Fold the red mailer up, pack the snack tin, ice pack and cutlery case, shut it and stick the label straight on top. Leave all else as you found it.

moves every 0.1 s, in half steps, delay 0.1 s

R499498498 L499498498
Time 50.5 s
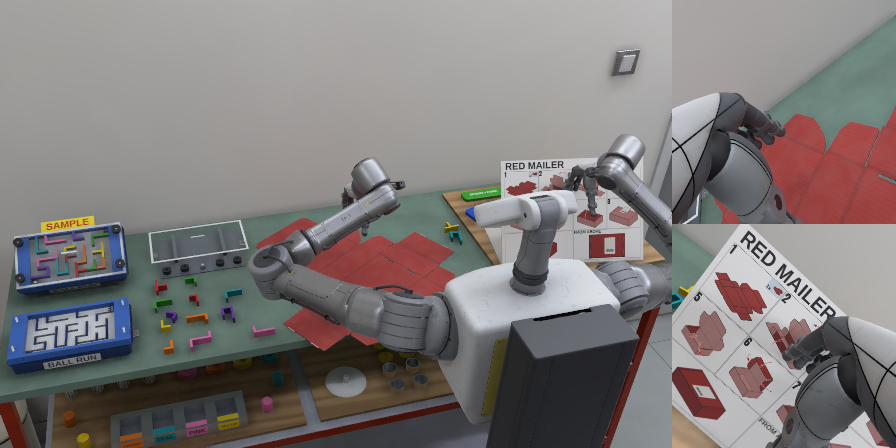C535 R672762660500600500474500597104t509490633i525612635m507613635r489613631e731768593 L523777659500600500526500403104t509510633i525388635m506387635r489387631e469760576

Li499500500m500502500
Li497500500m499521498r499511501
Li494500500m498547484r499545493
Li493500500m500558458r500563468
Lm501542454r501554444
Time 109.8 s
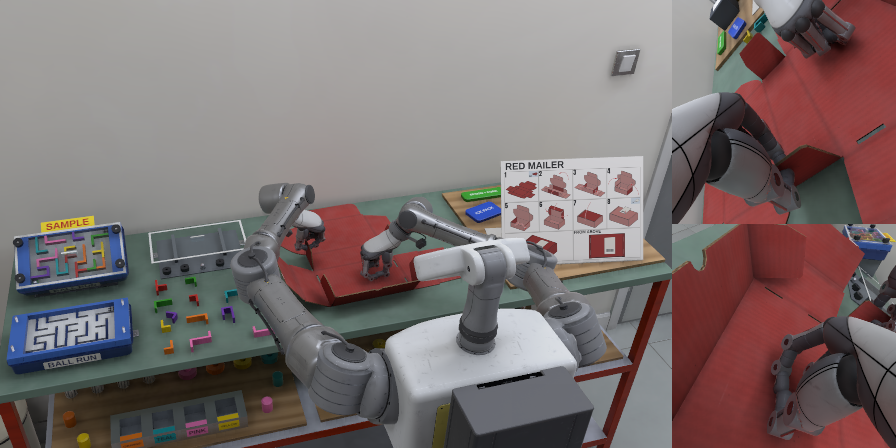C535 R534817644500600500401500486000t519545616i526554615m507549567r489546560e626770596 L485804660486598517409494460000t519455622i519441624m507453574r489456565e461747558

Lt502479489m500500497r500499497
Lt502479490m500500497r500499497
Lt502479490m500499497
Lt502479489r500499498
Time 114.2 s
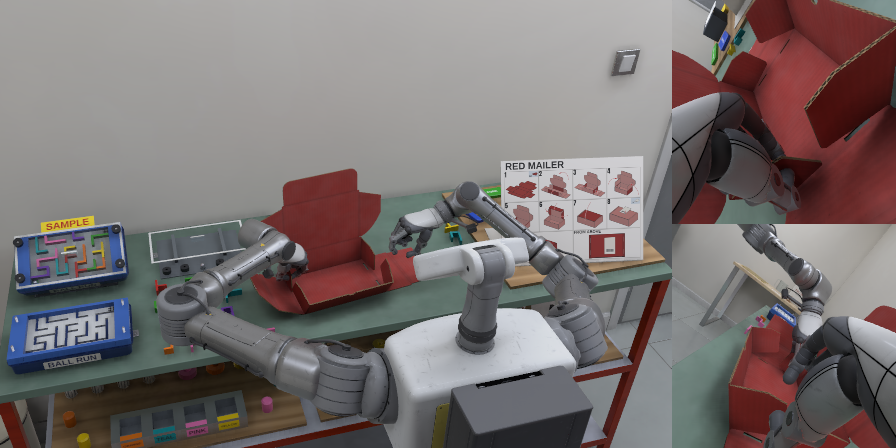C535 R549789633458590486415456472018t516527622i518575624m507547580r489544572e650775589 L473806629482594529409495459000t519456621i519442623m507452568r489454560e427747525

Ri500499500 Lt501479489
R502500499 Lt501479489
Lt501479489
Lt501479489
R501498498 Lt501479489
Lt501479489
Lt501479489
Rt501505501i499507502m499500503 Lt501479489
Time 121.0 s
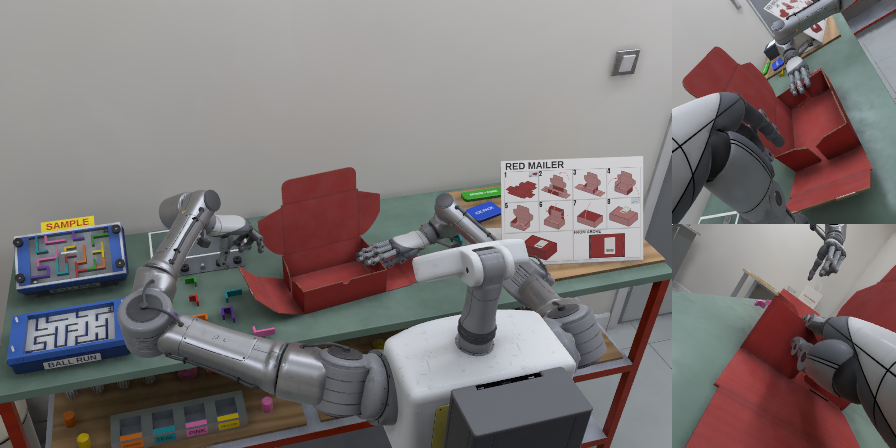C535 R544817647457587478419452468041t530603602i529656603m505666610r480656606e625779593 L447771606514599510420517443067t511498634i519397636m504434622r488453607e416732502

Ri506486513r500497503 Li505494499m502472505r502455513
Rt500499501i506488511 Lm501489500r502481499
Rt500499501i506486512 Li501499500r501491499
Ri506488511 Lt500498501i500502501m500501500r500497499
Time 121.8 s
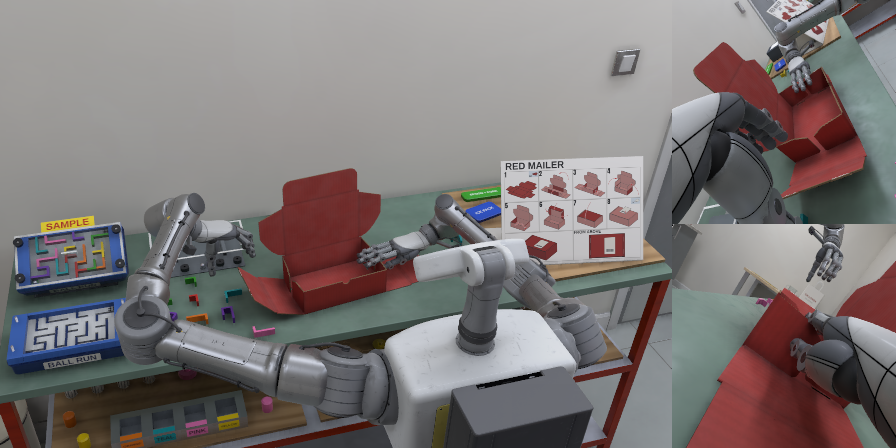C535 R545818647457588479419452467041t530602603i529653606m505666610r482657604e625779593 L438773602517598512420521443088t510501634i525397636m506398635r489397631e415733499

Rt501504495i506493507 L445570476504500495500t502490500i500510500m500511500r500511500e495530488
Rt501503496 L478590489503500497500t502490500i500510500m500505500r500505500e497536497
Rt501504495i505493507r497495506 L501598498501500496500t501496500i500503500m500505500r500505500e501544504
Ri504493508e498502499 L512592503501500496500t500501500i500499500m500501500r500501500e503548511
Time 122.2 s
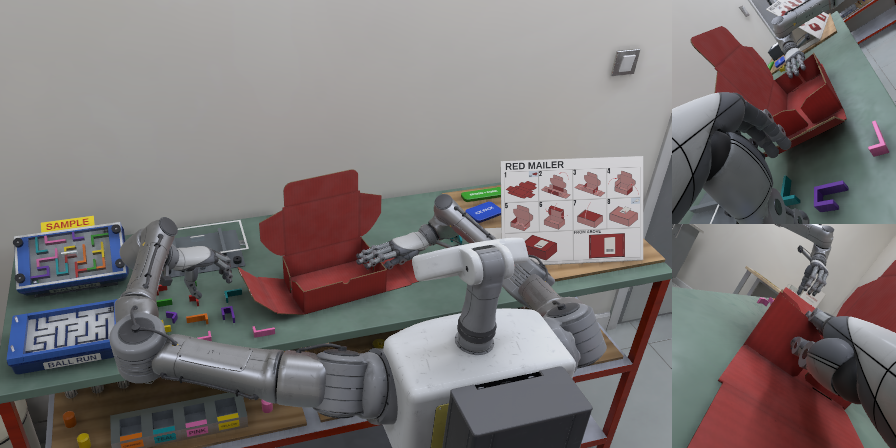C535 R544818647458588479418453466040t530604602i530654604m505666610r482658604e625778593 L428790597522596515421527444064t512489634i525410636m506408635r489408631e413740494

Ri504493508 L528558512503500497500t500501500i500499500
Rr496494507 L547520518t500501500i500499500m500498500r500498500
Ri503491510 L555498520502500499500t500501500i500499500m500497500r500497500
Rr495494507 L554492522t500501500m500498500r500498500
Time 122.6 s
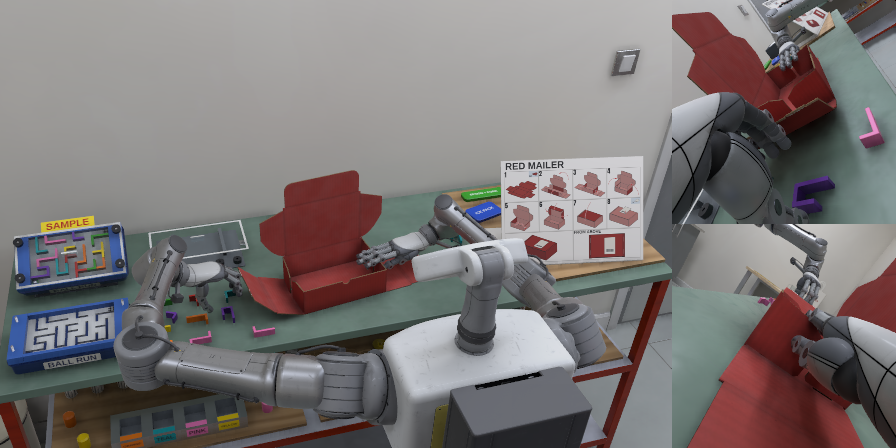C535 R545818647458588480419453466040t531605600i530656602m505666610r482658604e626778593 L435801600524596517422529445065t512490634i525408636m506409635r489408631e414747496

L550480521501500498500t500502500i500498500m500498500r500498500
Ri503489512r495493507 L546466520m500498500
Ri503489512 L546458520e504482516
L550456521e505478520
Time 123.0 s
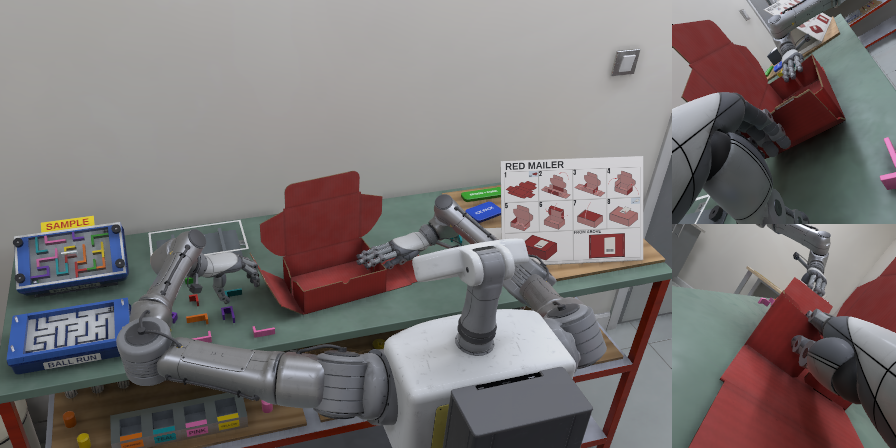C535 R545818647457588480419453466039t531605600i530656603m505666610r482656605e626778593 L445795604525595517422530445069t512492634i525406636m506407635r489406631e415746498

Ri502488512r495495505 L554460522e506486523
Ri502488513 L558466523e506490523
Rt501502498r496496504 L559472526e507492527
Ri502488512 L563480527e509494532
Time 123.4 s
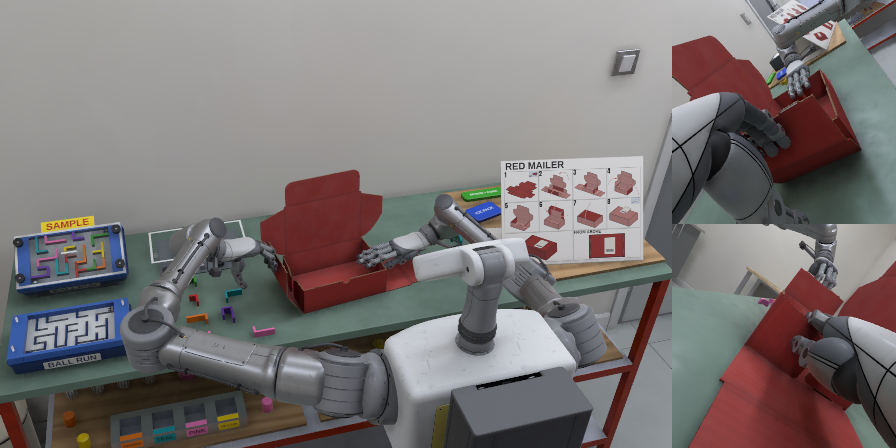C535 R545818647457588480419453466040t531605601i529656603m505666610r480655607e625778593 L457787609525595517422530445070t512492634i525406636m506406635r489406631e416742502

Rr497497503 L559490526502500499500
Rt500501499 L555496524503500497500
Rt501503497i503488512 L550506521503500497500i500499499
Rr498498503 L546516520504500495500
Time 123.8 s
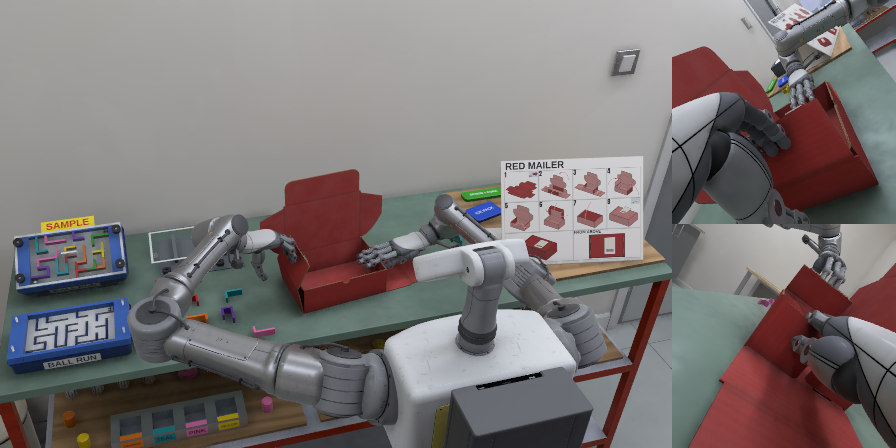C535 R545818646457588479419453466039t530605601i529654605m505666610r479655606e625778593 L469785615526595518423532445069t512492634i525408636m506406635r489406631e418741508

L541526518504500495500
Rt500501499i502488512r499497504 L535534514503500497500i500501500m500501500r500501500
Rt500502498i502489512r498497503 L528532512503500497500t500499500r500502500
Rr498497503 L519524507t500494500i500504501m500502500r500505500e507514512
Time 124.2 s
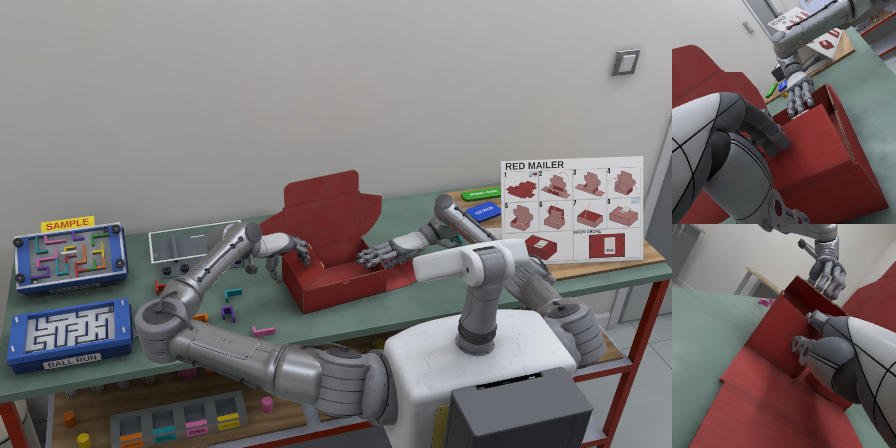C535 R545818646457588480419453466039t530605601i529655605m505666610r480658604e625778593 L478791618529593520424536446068t512492634i525409635m506406635r489406631e420746513

L513518506t501487499i500507500m500504499e505506510
Rt501502497i502487514r499496505 L513516506502500501500t501481498i500510499m500506499r500506500e505508510
Ri502486515r500495505 L511514505t501483498i500511499m500507499
Rt500501499i502485515 L505514506497504503500t500486498i500511499m500508500r500505500
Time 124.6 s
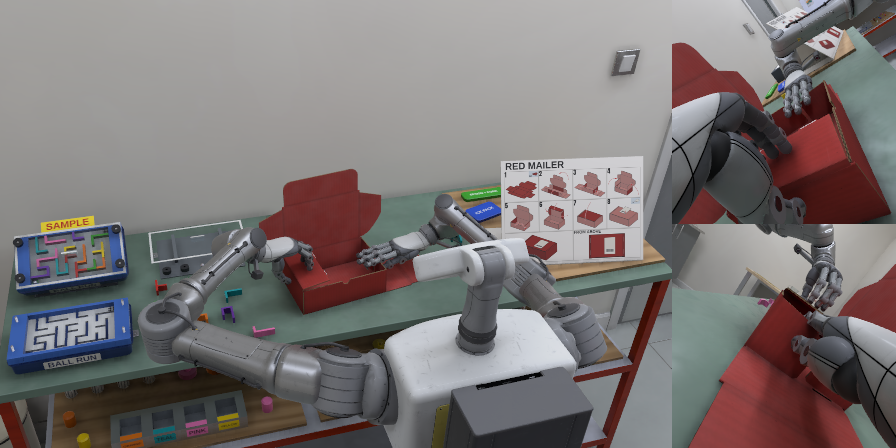C535 R545818646457588479419453466040t531605601i529657602m505666610r480658604e625778593 L480795620530593522424537447047t514477633i524416635m506411635r489412631e421748514

Rt500501498i502485516 L503514505496506505500t499494499i500508499m500507500
Ri502485515r500497503 L505514506496506505500t499502501i500503500m500503501r500508500
Ri502487514r500499502 L503520505496510507500t499500500i500503500m500501500
Ri502484516 L502526507493514510500t498504501i500500501m500499501
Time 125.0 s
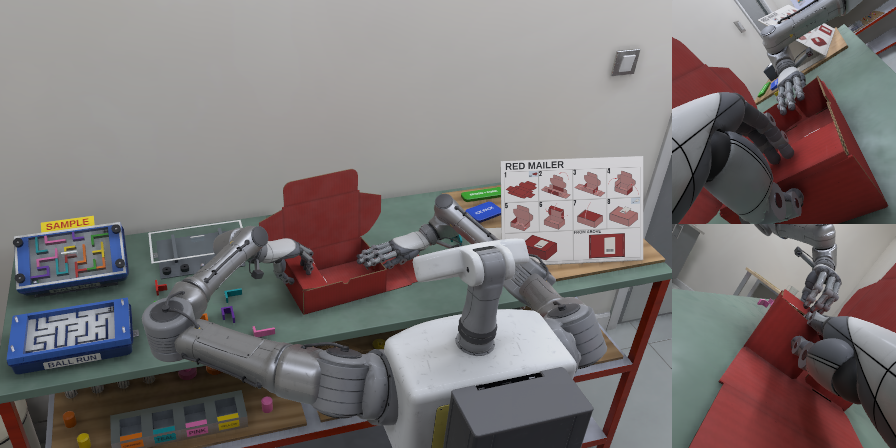C535 R545818646457588479419452466040t530604601i529656603m505666610r480654607e625778593 L481797620529594518421534449036t515473633i525423635m506418635r489419631e422749517

L500528506493514510500t499503500m500499500
L498526506495514511500t499502500
Rt500502499i502486513r500498503 L495522503495512509500t500497500i500504500m500503500
Ri501486513 L496520501496510507500t500496500i500505499m500504500
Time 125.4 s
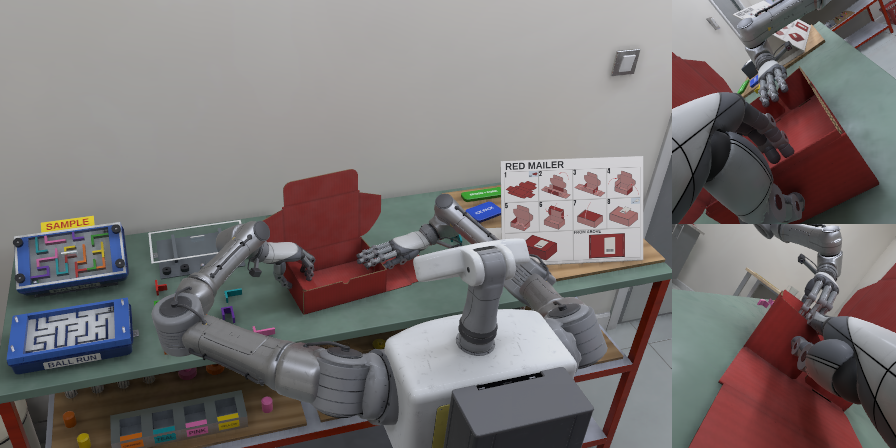C535 R545818646457588479419452466040t530604601i529655605m505666610r481656606e625778593 L480802621524596512414526457040t514475633i525421635m506417635r489422631e425751523

Rr500498502 L496518501496508507500t500497500
Ri501487512 L496514501498506508500t500497500i500505500m500503500r500501500
Ri501487512r498496504 L496510499498504506500t500497500i500504500
Lt500496500i499505500m500503500
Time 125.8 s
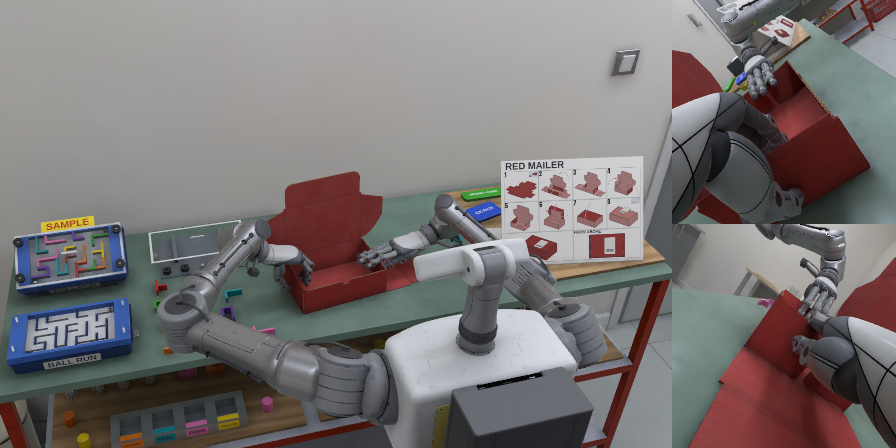C535 R545818646457588480419453466038t531605601i529652607m505666610r484657605e625778593 L479805621520598509411522461032t515471633i525425635m506422635r489422631e427752526

Rr496496503 Lt500495499i499506499m500503500r500501500
Rr495498502 Lt500494499i499507499m500504500r500501500
Ri502489511r494498501 Lt500493498i500508498m500504499r500501500
L498506499t500493498i500509498m500504499r500501500
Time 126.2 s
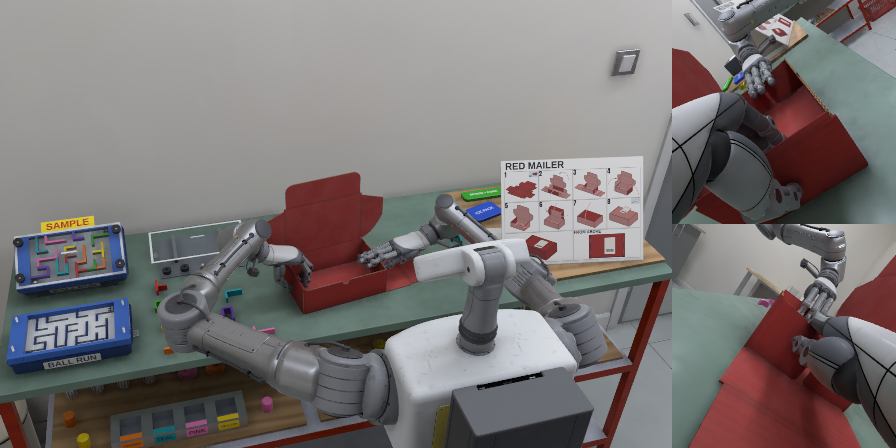C535 R545818646457588480419452465038t530605601i528652607m505666610r484656606e626778593 L479806621519598508410521461024t516466633i524427635m506426635r489423631e427752526

Ri502490511r494498500 L496514499499500502500t500492498i499510498m500504499r500502500
Ri503491510r494499499 L495520496t500492498i499510498
Rr493500498 L495524494t500492498i499510498r500502500
Rt500501499i503491510r494501497 L495530494498500501500t499493498i499511497m500503499r500502500
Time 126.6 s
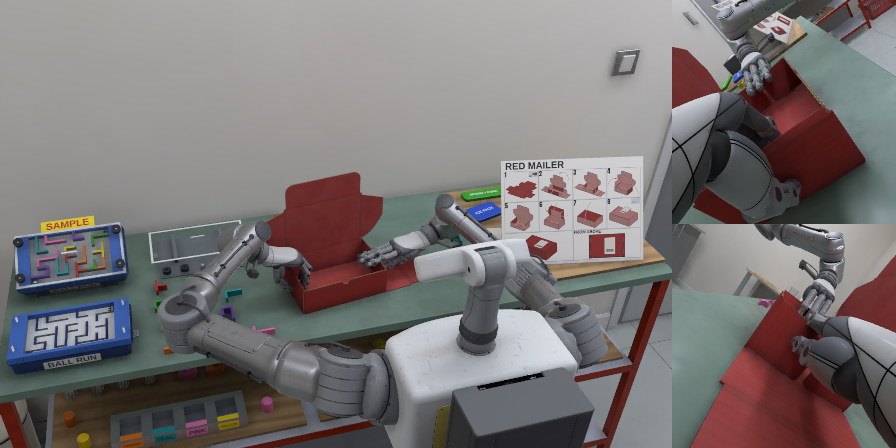C535 R545818646457588480419452466040t530605601i528657603m505666610r482656607e626778593 L478807621519598509410521461018t517462632i525429635m506428634r489425631e427753526

Ri503490511r494501496 L495532494497500503500t499493498i499512497m500504499
Rr494502495 L495524494t499493498r500502500
Rt500501499i503489512r494502494 Lt499492498i499513497m500505499r500502500
Ri503488513r494502494 L497506497500500500500t499491497i499514496m500505499r500502500
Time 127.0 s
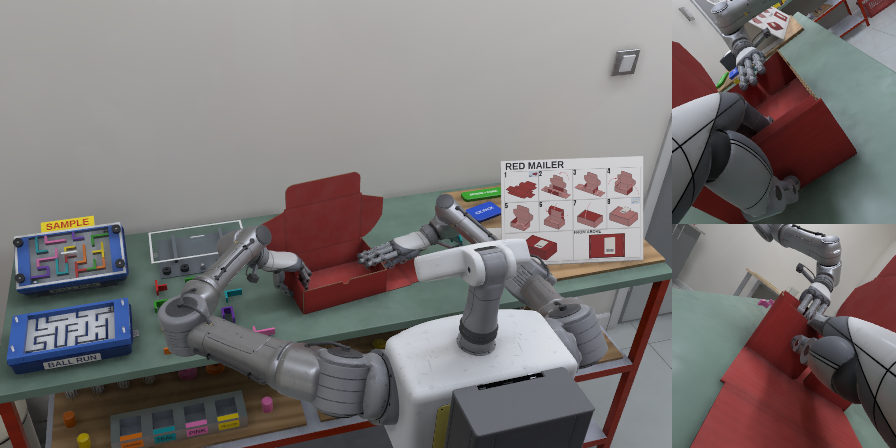C535 R545818646457588479419452466040t531605601i529658601m505666610r481658604e625778593 L478810620518598508410520461014t517460631i525430635m506429634r489428631e427754525

Rt500499501r496503493 L497500497501500496500t499490497i499514496m500506499r500503499e499498498
Rt500499501i502486515r503499501 L495494496502500494500t499489496i498515495
Ri501485516r505497506 L495488496502500494500t499487496i498516495m500507498r500503499
Rt500498501i501484516r505495508 L495486496505500491500t499486495i498518495
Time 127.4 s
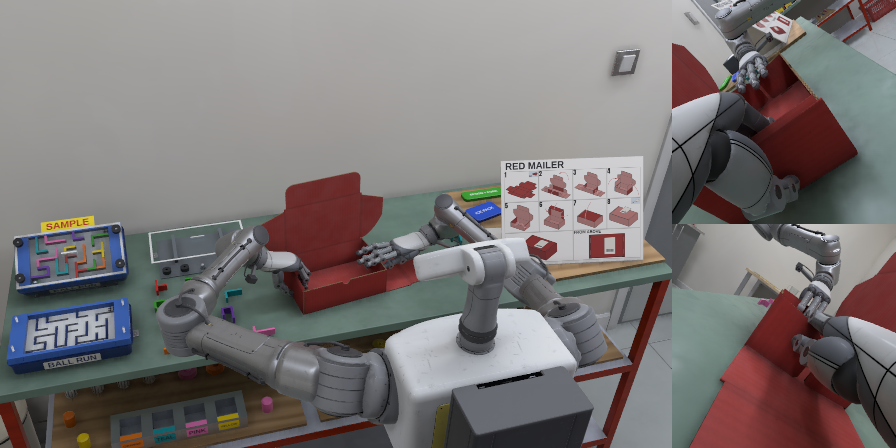C535 R545818647458588479419453466040t531606600i530658601m505666610r477659599e625778593 L478810620521597509411523461013t517459631i525431635m506430635r489429631e427754524

Rt500498502i500483516r503498504 L494490498505500489500t499485494i498519494m500508497
Ri500484516 L492494498506500487500t499484494m500509497
Rt499498503i500484515 L492492498506500485500t499483494i497520493r500503499
Rt500498502i500484515 L494494498506500485500t499483493i497521492m499510496
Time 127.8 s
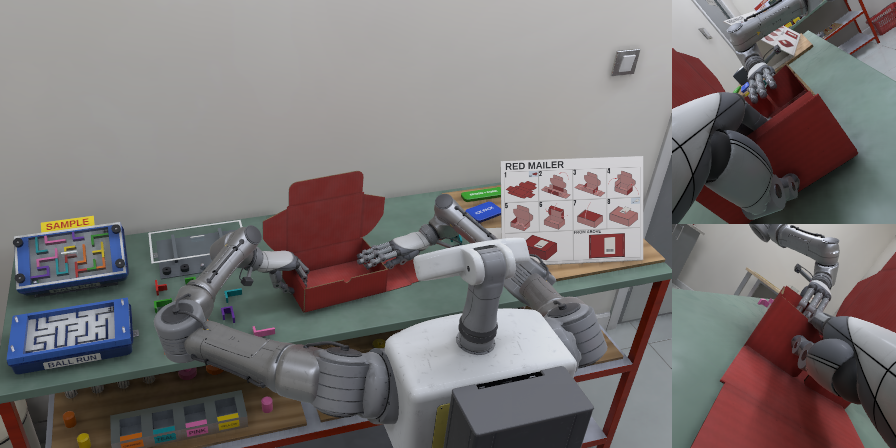C535 R545818647458588479419453466039t531605600i530654605m505666610r481657605e625778593 L478808620529595512413531462011t518457631i525431636m507430635r489429631e426756522

Rt500499500i500484515 L494494498508498486500t499483493i498522492r500504499
Rt500500501i499484515 L494490498509498484500t499481492
L492490500507500483500t499479491
Rt500501499 L494490500506500485500t500477490
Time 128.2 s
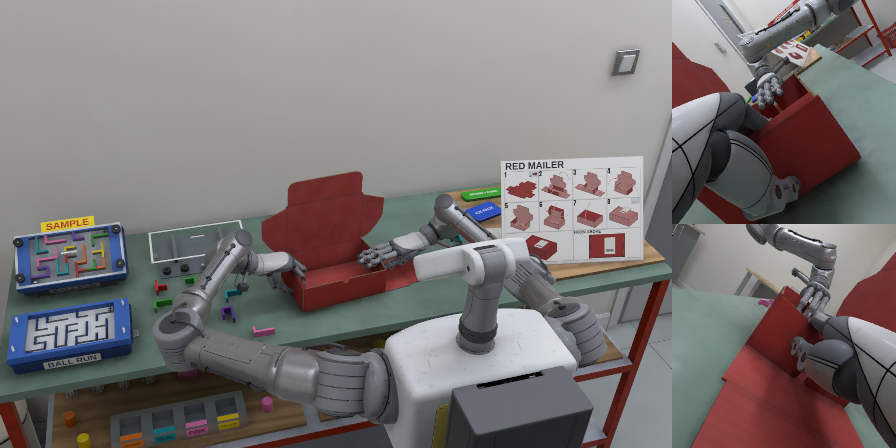C535 R545818646458588479419453466039t530604601i529653606m505666610r481657605e625778593 L477807619537592516416540463012t517461632i526433635m506432635r489430631e425760520

Rt500501500i500485514 Lt500476490i497519493m500507497
Lt500476490
L498492499t500476490
Rt500499501 L500496500500502500500t500476490
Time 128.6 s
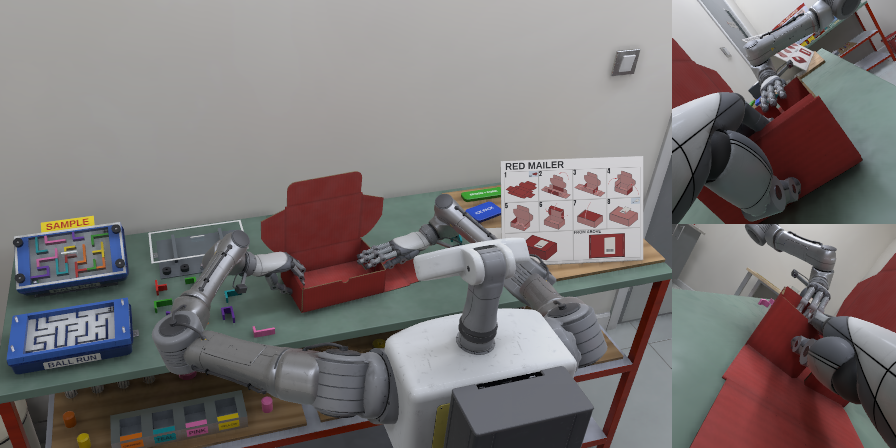C535 R545818646458588479419453466039t530605601i529653606m505666610r481657605e625778593 L477807620539591517417542463012t517461632i526433635m506432635r489431631e425761519

Ri500486514 L502500501497502510500t500476490
L504504501496502515500t500476490e505476520
Ri500486514 L506508502493500519500t500477490
Ri500487514 L507510504489500522500t500475490i496520492m500508497
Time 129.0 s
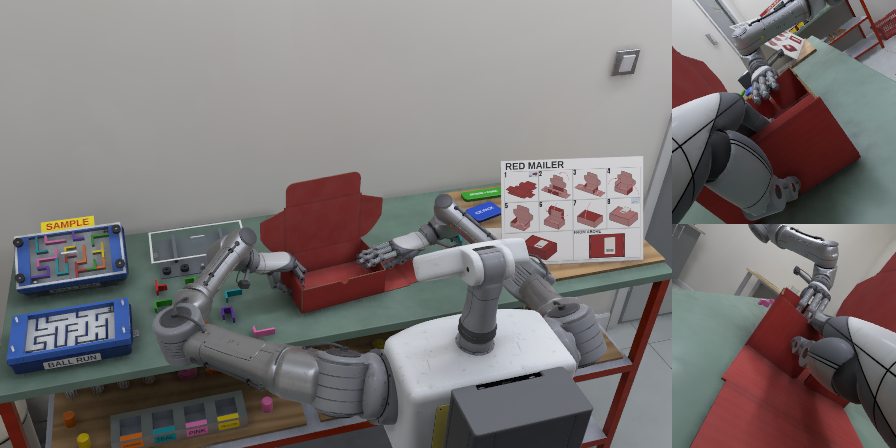C535 R545818646458588479419453466040t530604602i529655604m505666610r481657605e625778593 L477808619529595513413532462010t517460632i526435635m506433634r489432630e426757521

L507512504489500522500t500474489r500501500
Rt500500499 L506514502493500517500t500474489r500502500
Ri500483518 L504518501497502510500t500473488
Ri500482518 L504522501498502506500t500473488r500502500
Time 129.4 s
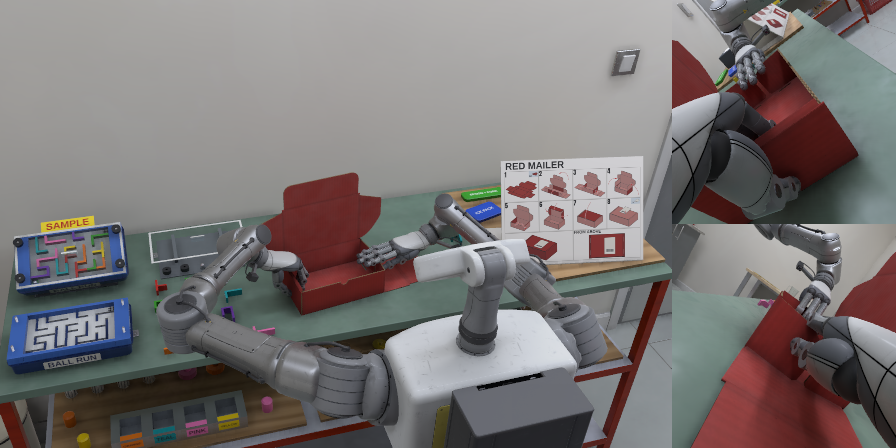C535 R545818646457588479419452466043t530603603i529658601m505666610r481657605e625778593 L477810619516599507410517460007t517460632i524437634m506436633r489433630e427752525

Rt501502498 L504526501496500505500t500474488i498517494r500502500
L506528502t502474488m500506498
Rt501503497 L506526502t502475489r500502500
Rt501502498i501485514 Lt502475489
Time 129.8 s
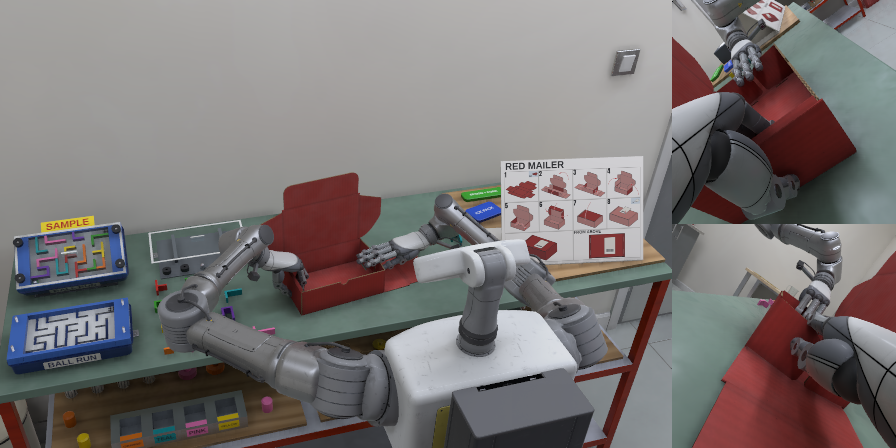C535 R545818646457588479419453466041t530603602i528655605m505666610r481657605e625778593 L477811619513599506409514460004t517458631i525438634m506437633r489435630e428751526

Rt501502497 Lt502476490r500502500
Lt502476490
Lt502476490r500502499
Rt501503497 Lt502476490r500503499
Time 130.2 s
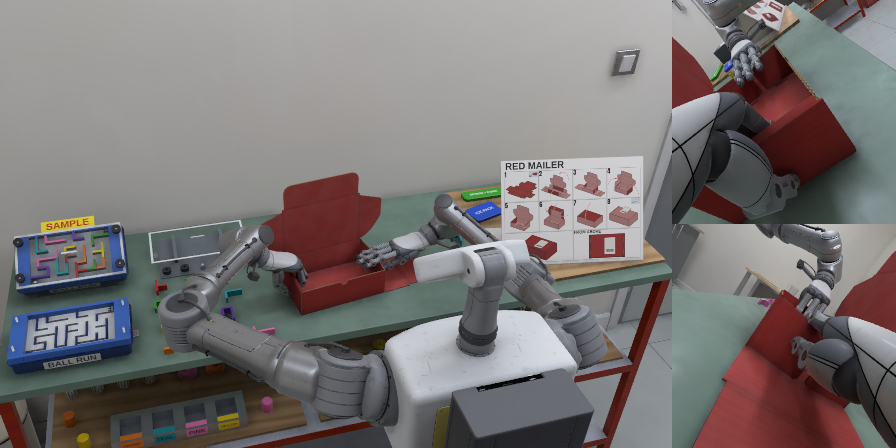C535 R545818646458588479418453466040t530604601i529655605m505666610r481657605e624778593 L477811619513599506409514460004t517458631i525439634m506437633r489436630e428752526

R502500499504500493500t500501499 Lt502476490
R501466496504502493500t501502497 Lt502476490r500502500
R492444491504512495500t501503496 Lt502476490
R481438480504524495500 Lt502476489
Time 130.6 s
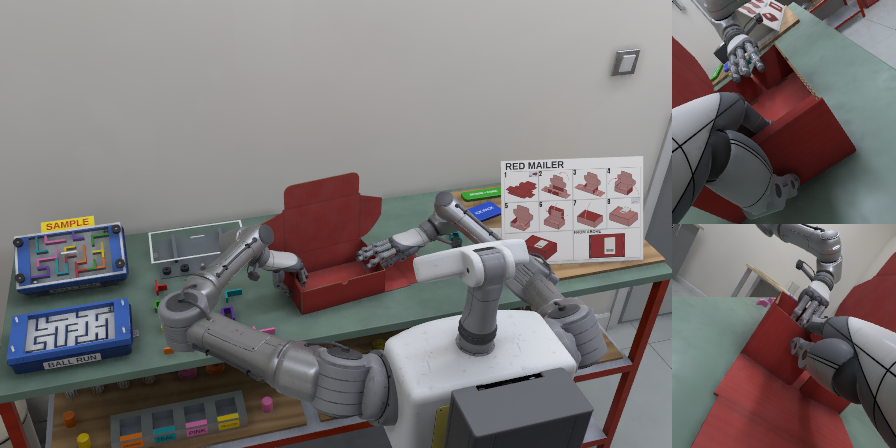C535 R544813646460589480416455468033t530605601i529642617m505666610r481657605e627778593 L477811620513599506409514460003t518457631i525439634m506437633r489436631e428751526

R473450471501532496500t500502498i499508494 L503518503500506500500t502476489r500503499
R469464470501534498500t500499501i499511490e554510485 L499512510501514498500t502476489
R469472472501536498500t500498502i499510491 L496508515501518496500t502477489
R469474470501536498500i500505495 L493502517501518496500t502477490
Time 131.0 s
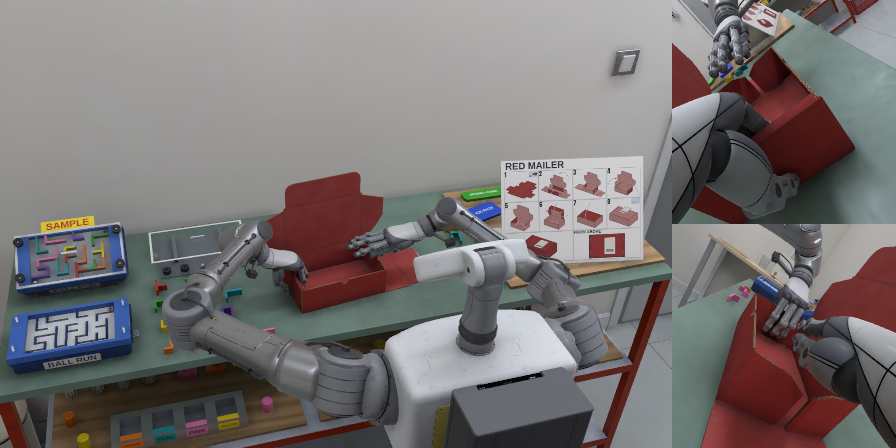C535 R538804641460591491409459489035t531606599i529649612m505666610r481657605e640780590 L477811622514599505407515467003t518457631i525438635m506437633r489437631e429752528

R470474468501536498500i500505495 L495500511501512496500t502477490
R470474468501534498500i500503496 L499500502501506498500t502477490
R468472466501534498500i501504495 Lt502477490
R468472468501534498500i501502497 Lt502477489
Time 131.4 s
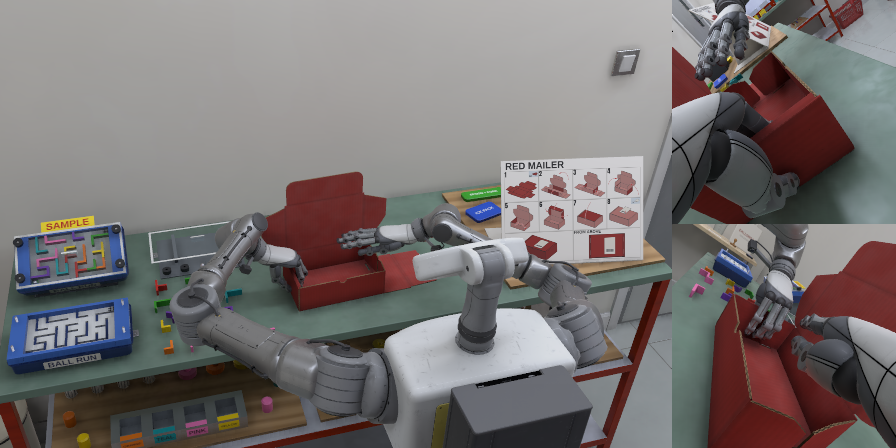C535 R531798635462592502409462513039t530604601i528654606m505666610r481657605e647780588 L476810624517598504405518474004t518456631i525437635m506437634r489437631e432754532

R468474468501534498500i500500499 Lt502477489i497518492r500503499
R467474470501536498500 Lt502477489
R467474470501536498500 Lt502477489
R467474472501536496500 Lt502477489
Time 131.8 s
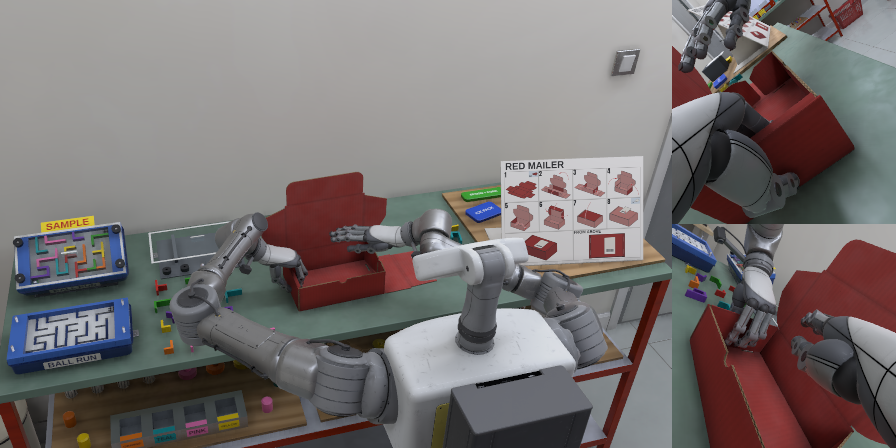C535 R524792629465593511415463538040t530604601i529655604m505666610r481657605e643785587 L476810624517598504405517474004t518456631i526437635m506437634r489437631e432754532

R467476472501534496500 Lt502477489
R467474472501534496500 Lt502477489
R469474472501536496500 Lt502477489
R469476472499536496500 Lt502477489
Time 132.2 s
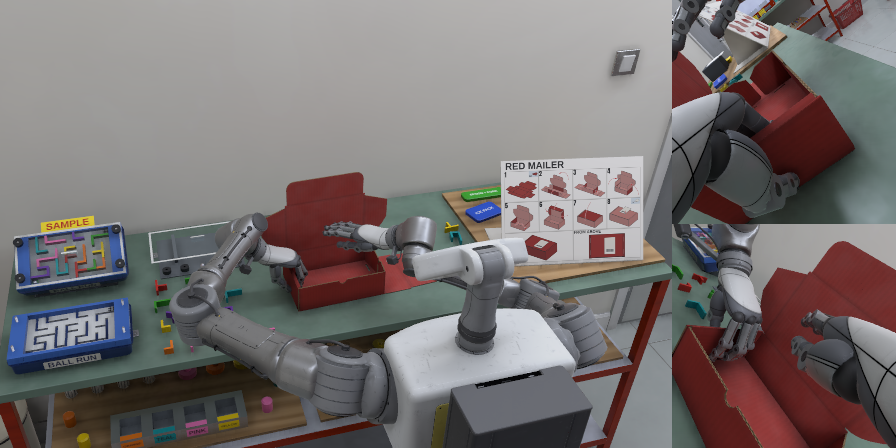C535 R517787623471594520427465559040t530604601i529655604m505666610r481657605e629790587 L476810624517598504405517474003t518456631i526437635m506437634r489437631e432754532

R467474472499534496500 Lt502477489
R467476472502534494500 Lt502477489
R479482479502524494500 Lt502477489
R493492490501510496500 Lt502477489
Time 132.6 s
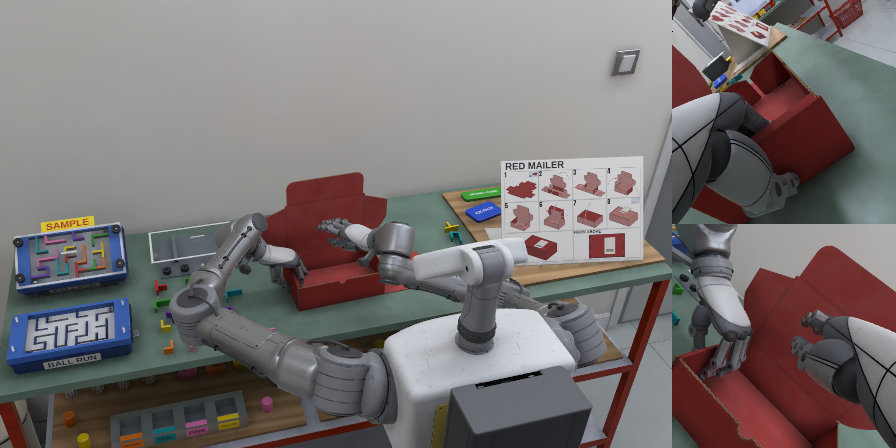C535 R510781617479594526444467576040t530604601i529655604m505666610r481657605e612790587 L476810624517598504405518474003t518456631i526437635m506437634r489437631e432754532

Lt502477489
Lt502477489
R502500501 Lt502477489
Lt502477489
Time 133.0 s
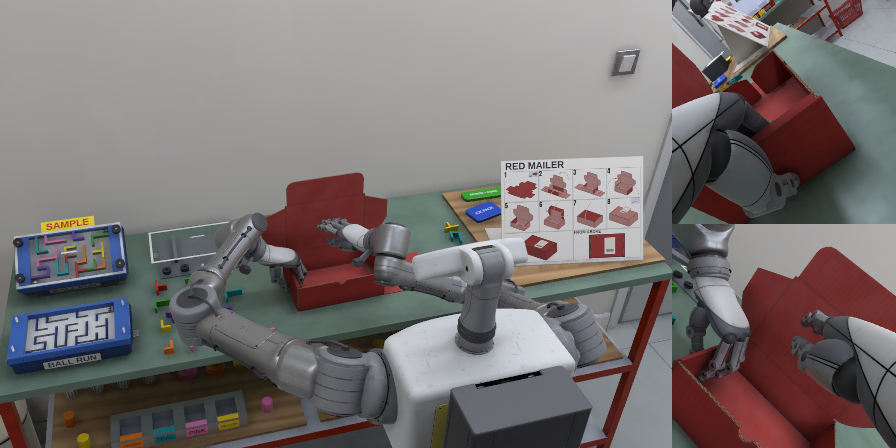C535 R510781617481594527445467577040t530604601i529655604m505666610r481657605e609789587 L476810624517598504405517474003t518456631i526437635m506437634r489437631e432754532

Ri500499502 Lt502477489
Rt500497501i496486515m499486512r500496504 Lt502477489
Rt497483502i490452531m498442526r501466522 Lt502477489
Rt495464496i490419530m500397503r505413516 Lt502477489
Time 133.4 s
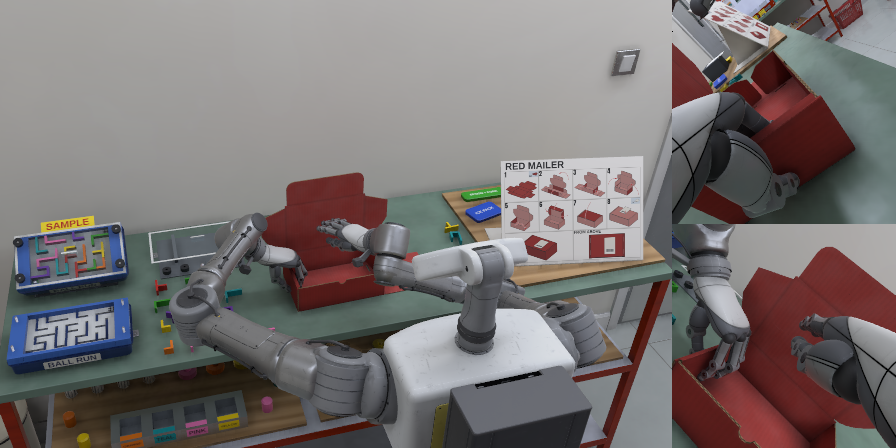C535 R510781617481594527445467577033t530603601i526647614m505657618r481654608e608789587 L476810624517598504405518474003t518456631i526437635m506437634r489437631e432754532

Rt493450487i495417515m502401459r507395473 Lt502477489
Ri500441499m503442449r506425448 Lt502477489
Rt498479489i502469495m502484468r503473454 Lt502477489
Rt500495494i501490498 Lt502477489
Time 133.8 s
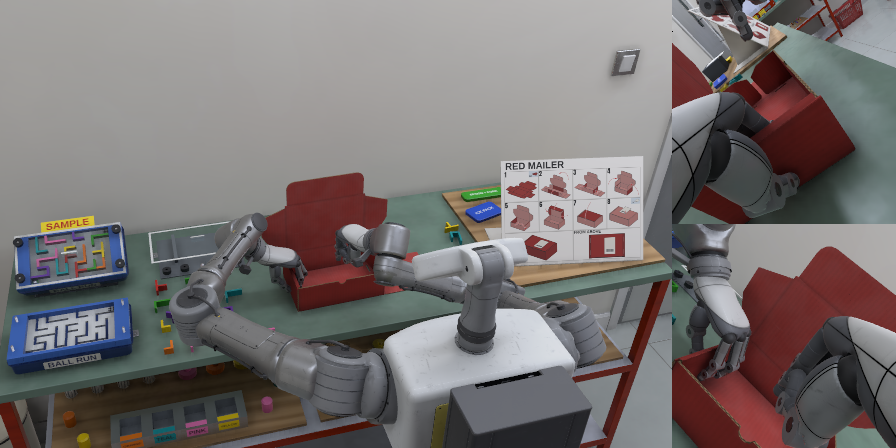C535 R510781617481594527445467577000t523551592i518558636m506548587r489543584e608789587 L476810624517598504405518474003t518456631i526437635m506437634r489437631e432754532

Rt500499496i500499500m500500495r501500494 Lt502477489
R489502495i499501500r500501496 Lt502478490i496517492
R450512487500498500500t500499498i500499500e462494495 Lt502479490
R412520479500496500500t500499498i500499500e436490492 Lt502479491i497517493
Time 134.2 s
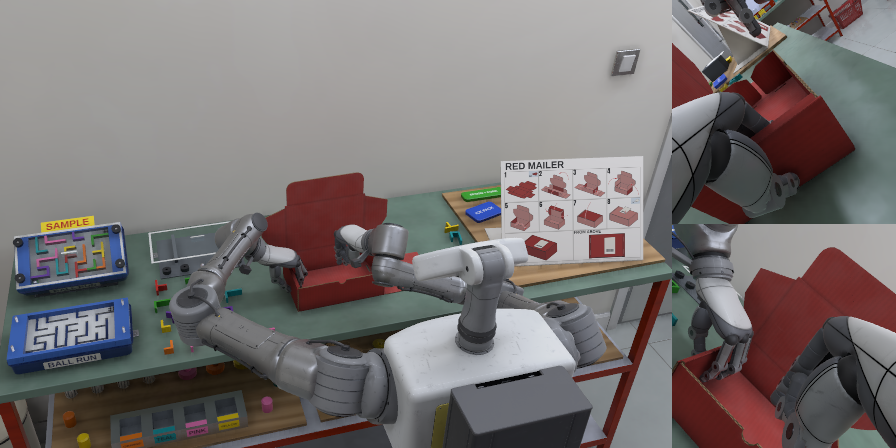C535 R507782617481594527445467577000t522548588i518552635m506547581r489543573e608789587 L476810624517598504405517474004t518457631i525437635m506437634r489437631e432754532

R399524475e432472499 Lt502479491
R405528477499496502500t500500499e440470499 Lt502479491i498516493
R428536481e455492489 Lt502480491
R456542487e471510483 Lt502480491
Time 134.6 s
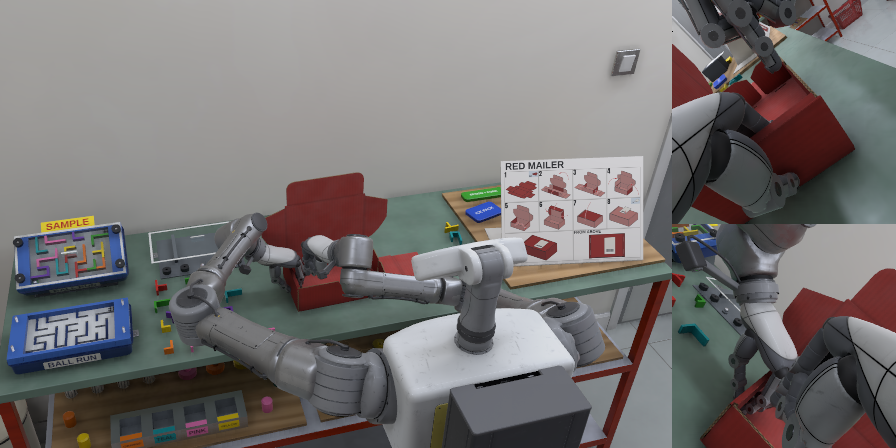C535 R486788612481595526443468576000t522547587i519551634m506547581r489544572e594784586 L476810624517598504405518474004t518456631i525437635m506437634r489437631e433754532

R481534494 Lt502480491
R497522497 L502502499t502480491
R502518499 L502506499500498500500t502480491
R502526499 L501510496500496500500t501480491
